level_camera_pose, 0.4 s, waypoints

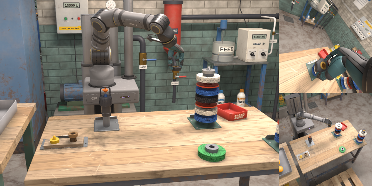R 159 292 1301, 0 100 0, 82 0 57, 28, tips 12 11 104, 13 65 105, 5 38 53. Base. Camera 559, 0 30 95, 100 0 0
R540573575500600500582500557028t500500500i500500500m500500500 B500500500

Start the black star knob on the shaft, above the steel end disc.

R537557568500600500572500570013t501517497i502482497
